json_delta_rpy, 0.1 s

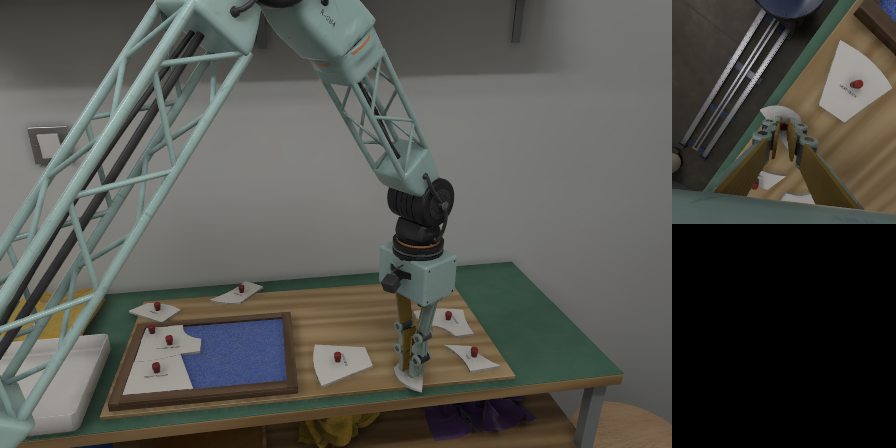R 404 -612 39, 0 0 -100, 88 48 0, 13. Base. Camera -423 -347 691, 91 -13 -39, -15 -99 -1

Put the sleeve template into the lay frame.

{"arm": {"position": {"x": 0.4, "y": 0.6, "z": 8.9}, "grip": 0.00}}
